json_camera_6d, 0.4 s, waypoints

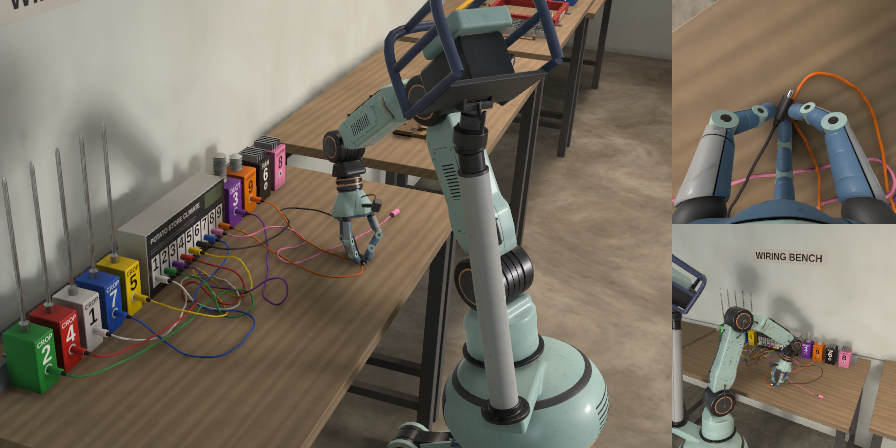R 52 71 2090, 13 98 11, -99 14 -9, 13, tips 0 -19 146, 13 7 147, -8 6 142. Base. Camera 1005, 3 -89 -45
{"arm": {"position": [0.052, 0.071, 2.090], "rotation": [0.102, 0.101, -0.990, -0.986, 0.144, -0.087], "gripper": 0.013, "thumb": [0.000, -0.019, 0.146], "index": [0.013, 0.007, 0.147], "middle": [-0.008, 0.006, 0.142]}, "base": [0.000, 0.000, 0.000]}

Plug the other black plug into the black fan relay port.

{"arm": {"position": [0.052, 0.082, 2.094], "rotation": [0.103, 0.096, -0.990, -0.986, 0.143, -0.089], "gripper": 0.000, "thumb": [0.000, -0.011, 0.143], "index": [0.002, 0.001, 0.141], "middle": [-0.005, 0.003, 0.142]}, "base": [0.000, 0.000, 0.000]}
